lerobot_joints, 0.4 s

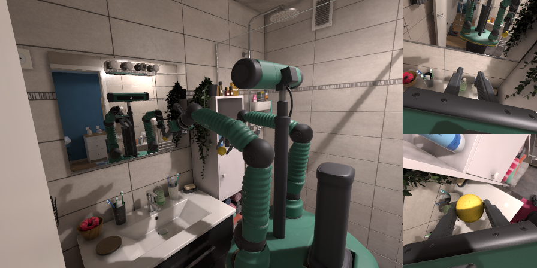R joints 17 -17 13 100 10 63 51, 458 -183 380, 56 4 -82, -68 -53 -50, 61. L joints -11 -14 -7 87 5 44 -8, 538 146 526, 87 -16 -47, -18 -98 0, 31. Torso joints 593. Base. Camera -219 704 694, 68 -71 -18, -73 -69 -5
{"right_j1.pos": 17.3, "right_j2.pos": -17.0, "right_j3.pos": 12.7, "right_j4.pos": 99.8, "right_j5.pos": 9.5, "right_j6.pos": 62.7, "right_j7.pos": 51.3, "right_grip.pos": 55, "left_j1.pos": -11.5, "left_j2.pos": -13.5, "left_j3.pos": -6.6, "left_j4.pos": 87.1, "left_j5.pos": 5.4, "left_j6.pos": 44.4, "left_j7.pos": -7.6, "left_grip.pos": 28, "t1.pos": 592.5, "forward.pos": 0.0, "left.pos": 0.0, "turn_left.pos": 0.0}

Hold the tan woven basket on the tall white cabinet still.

{"right_j1.pos": 20.5, "right_j2.pos": -16.4, "right_j3.pos": 12.6, "right_j4.pos": 87.8, "right_j5.pos": 12.2, "right_j6.pos": 70.6, "right_j7.pos": 66.4, "right_grip.pos": 52, "left_j1.pos": -11.5, "left_j2.pos": -13.6, "left_j3.pos": -6.5, "left_j4.pos": 87.1, "left_j5.pos": 5.3, "left_j6.pos": 44.5, "left_j7.pos": -7.5, "left_grip.pos": 28, "t1.pos": 592.6, "forward.pos": 0.1, "left.pos": -0.1, "turn_left.pos": 0.0}
